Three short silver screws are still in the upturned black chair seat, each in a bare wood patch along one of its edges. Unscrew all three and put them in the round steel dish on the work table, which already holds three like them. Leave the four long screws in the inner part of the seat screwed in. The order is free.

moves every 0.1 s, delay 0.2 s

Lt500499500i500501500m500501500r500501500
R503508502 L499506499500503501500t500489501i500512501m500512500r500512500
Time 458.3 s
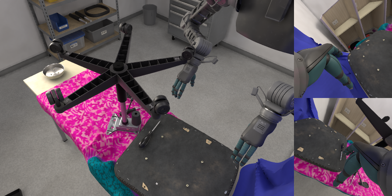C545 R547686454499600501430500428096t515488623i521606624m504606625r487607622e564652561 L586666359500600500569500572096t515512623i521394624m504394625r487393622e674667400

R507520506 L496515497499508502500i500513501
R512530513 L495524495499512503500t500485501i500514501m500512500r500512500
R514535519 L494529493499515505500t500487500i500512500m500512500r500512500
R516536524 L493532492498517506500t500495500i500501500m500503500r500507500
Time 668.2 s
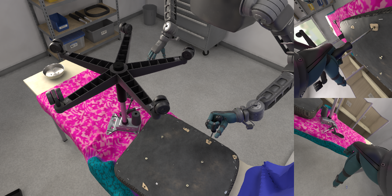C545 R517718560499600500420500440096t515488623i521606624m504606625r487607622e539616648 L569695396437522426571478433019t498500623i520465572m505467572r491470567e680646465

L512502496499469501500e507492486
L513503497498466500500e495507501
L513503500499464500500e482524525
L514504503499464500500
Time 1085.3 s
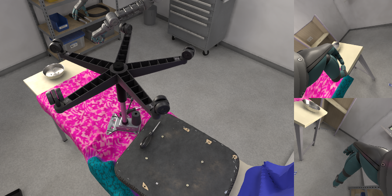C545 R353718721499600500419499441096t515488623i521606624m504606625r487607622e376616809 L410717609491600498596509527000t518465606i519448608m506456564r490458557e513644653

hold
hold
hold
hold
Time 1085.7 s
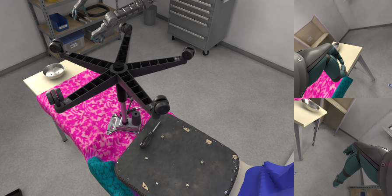C545 R352718722499600500419500441096t515488623i521606624m504606625r487607622e375616810 L409717610492600498596509527000t518465606i519448608m506456564r490458557e512644654

L487502494e493511486
L472505487e483524478
L460506480
L456507479
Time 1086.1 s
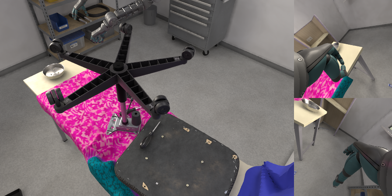C545 R353718722499600500419500441096t515488623i521606624m504606625r487607622e375616810 L407718609492600498596509527000t518465606i519448608m506456564r490458557e511646652

L454507479e462530470
L453508478e462526468
L454508476e458523474
L454508478e456520477
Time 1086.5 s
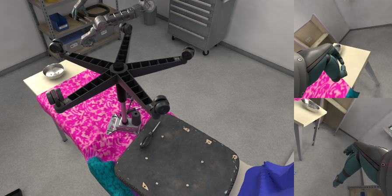C545 R352718722499600500419499441096t515488623i521606624m504606625r487607622e375616810 L392721602491600498596509527000t518465606i519448608m506456564r490458557e497659641

L454507479500499500500e459514468
L455508477e459510468
L456511475
L457513476
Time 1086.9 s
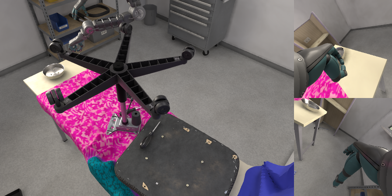C545 R352718722499600500419499441096t515488623i521606624m504606625r487607622e375616810 L369725591491600498596509527000t518465606i519448608m506456564r490458557e479668628

L458515475e457501473
L461516474499500500500e460496469
L469513477e466495476
L478509485
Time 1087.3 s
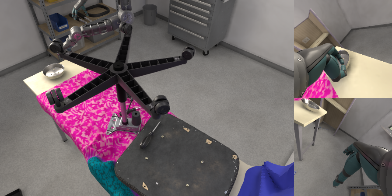C545 R352718722499600500419499441096t515488623i521606624m504606625r487607622e375616810 L353730582492600498596508527000t518465606i519448608m506456564r490458557e460670617

L489506493
L496502498
L500500500
hold
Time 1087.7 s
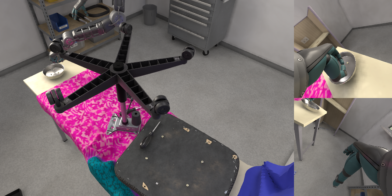C545 R352718722499600500419499441096t515488623i521606624m504606625r487607622e375616810 L340735573492600498596508527000t518465606i519448608m506456564r490458557e449668610

Li501505497
hold
L499500499
L493502494
L485505488e483494486
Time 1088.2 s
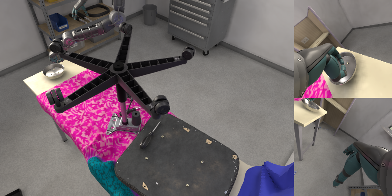C545 R352718722499600500419500441096t515488623i521606624m504606625r487607622e375616810 L340735573492600498596509527000t518465606i519448608m506456564r490458557e449668610

L478507483e476489479
L477510480500499500500e470487481
L480517483
L485523487
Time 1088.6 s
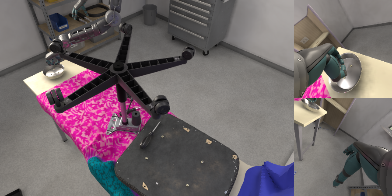C545 R352718722499600500419499441096t515488623i521606624m504606625r487607622e375616810 L333738568492600498596509527000t518465606i519448608m506456564r490458557e443666604

L492522492
L496517495
L499510498
L500503499
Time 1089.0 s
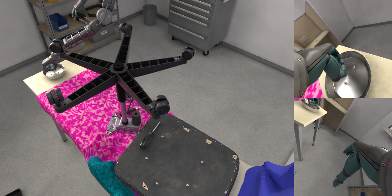C545 R352718722499600500419499441096t515488623i521606624m504606625r487607622e375616810 L328747563492600498596509527000t518465606i519448608m506456564r490458557e430661600

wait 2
L500501500
L500503500t499496499
L500504500
L500504500
